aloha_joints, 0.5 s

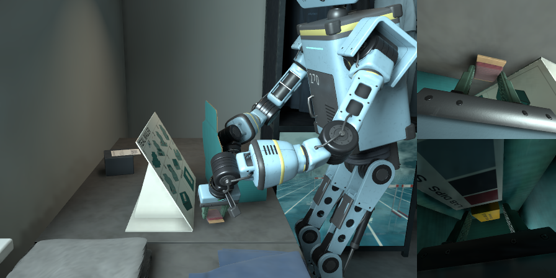R joints 50 4 -62 70 66 -55 128, 422 131 20, -4 69 -72, -100 -6 0, 63. L joints 48 35 -26 57 76 -80 93, 526 347 27, 8 -53 -84, 99 15 0, 46. Torso joints 488. Base. Camera 640 1404 540, -9 -96 -26, -100 9 1
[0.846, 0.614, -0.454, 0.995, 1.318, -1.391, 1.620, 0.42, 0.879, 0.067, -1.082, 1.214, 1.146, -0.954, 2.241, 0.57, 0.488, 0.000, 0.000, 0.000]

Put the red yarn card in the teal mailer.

[0.850, 0.707, -0.407, 1.160, 1.358, -1.503, 1.726, 0.30, 0.910, 0.164, -1.042, 1.445, 1.131, -1.075, 2.383, 0.57, 0.488, 0.000, 0.000, 0.000]
